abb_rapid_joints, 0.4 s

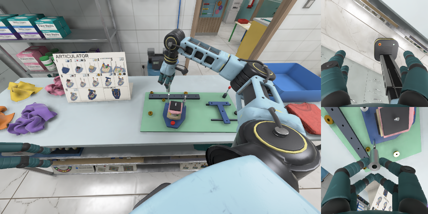R joints 75 64 -65 95 -95 94 88, 516 -336 186, 12 7 -99, -51 86 0, 15, tips 19 -16 130, 19 16 131, -19 6 128, -19 -6 127. L joints 125 65 -100 128 -65 98 -27, 350 217 275, 0 0 -100, 0 -100 0, 112, tips 19 66 131, 19 -66 131, -19 -66 131, -19 66 131. Torso joints 738. Base. Head -33 50. Camera 118 -43 574, 54 -35 -76, -55 -84 0
T_ROB_R: MoveAbsJ [75.5,63.7,-64.7,94.6,-95.2,94.5,88.2], vmax, fine, tool0;
T_ROB_R: g_MoveTo 15.0;
T_ROB_R: Set_thumb [19.0,-15.6,130.4];
T_ROB_R: Set_index [18.6,15.6,130.6];
T_ROB_R: Set_middle [-18.6,6.1,127.6];
T_ROB_R: Set_ring [-18.6,-6.0,127.3];
T_ROB_L: MoveAbsJ [124.7,65.0,-100.3,127.8,-65.5,97.9,-26.7], vmax, fine, tool0;
T_ROB_L: g_MoveTo 111.7;
T_ROB_L: Set_thumb [18.6,66.1,131.0];
T_ROB_L: Set_index [18.6,-66.1,131.0];
T_ROB_L: Set_middle [-18.6,-66.1,131.0];
T_ROB_L: Set_ring [-18.6,66.1,131.0];
Set_torso [738.1];
Set_base [0.0,0.0,0.0];
Set_head [-33.2,49.7];

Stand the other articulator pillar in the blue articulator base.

T_ROB_R: MoveAbsJ [73.1,65.5,-65.1,96.2,-95.5,91.8,88.1], vmax, fine, tool0;
T_ROB_R: g_MoveTo 0.4;
T_ROB_R: Set_thumb [19.0,-6.0,127.0];
T_ROB_R: Set_index [18.6,0.3,124.3];
T_ROB_R: Set_middle [-18.6,-0.3,124.0];
T_ROB_R: Set_ring [-18.6,0.6,124.0];
